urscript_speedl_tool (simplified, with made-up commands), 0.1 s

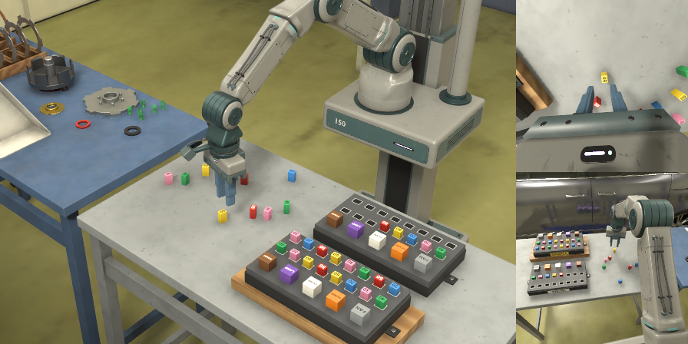R -74 1032 1409, 1 100 0, -55 1 84, 29. Camera 1107, 0 57 82, 100 0 0

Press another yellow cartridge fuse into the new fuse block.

speedl(in_tool([0.017, 0.009, 0.068, 0.00, 0.00, 0.00]), a=5)
rq_move(187)
